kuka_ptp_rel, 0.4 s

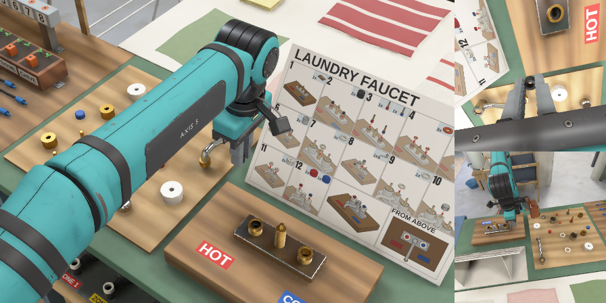R joints 4 -5 100 0 84 -87, 610 -36 160, 0 1 -100, -99 13 0, 15. Camera 4 -327 873, 61 32 -72, 47 -88 0

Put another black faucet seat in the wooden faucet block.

PTP_REL {A1 9.89, A2 -2.34, A3 2.24, A4 -0.01, A5 0.12, A6 -9.89}
GRIP(6.9)
